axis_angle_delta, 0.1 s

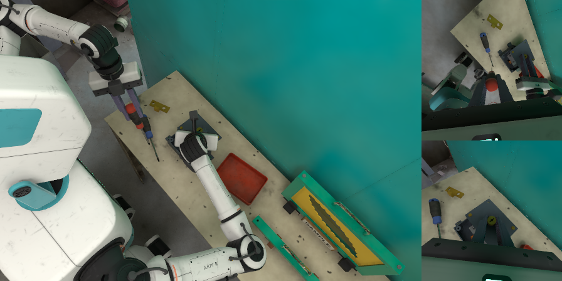R 505 2 79, 48 38 -79, 62 -79 0, 24. L 347 125 243, -2 -26 -97, 84 -53 12, 28. Base. Camera 158 -332 1049, 33 26 -91, 69 -72 4

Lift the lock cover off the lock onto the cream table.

right position: 3.3 -0.2 -0.2; rotation: 0.41 -0.83 -0.38 0.3; gripper: 0.0
left position: 0.0 0.0 0.0; gripper: 0.0
base: 0.0 0.0 0.0
